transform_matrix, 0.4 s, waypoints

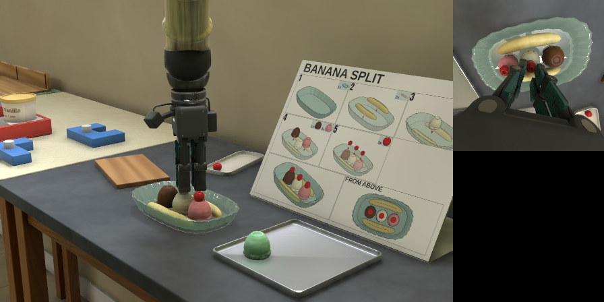R 644 -32 70, -1 -1 -100, 35 94 -1, 18. Base. Camera 61 -1048 467, 52 80 -28, 84 -55 -1
matrix: -0.936 0.352 -0.005 0.644 0.352 0.936 -0.006 -0.032 0.003 -0.008 -1.000 0.070; gripper: 0.018
base: 0.000 0.000 0.000

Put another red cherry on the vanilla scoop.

matrix: -0.936 0.352 -0.004 0.644 0.352 0.936 -0.006 -0.032 0.002 -0.007 -1.000 0.066; gripper: 0.030
base: 0.001 0.000 0.000
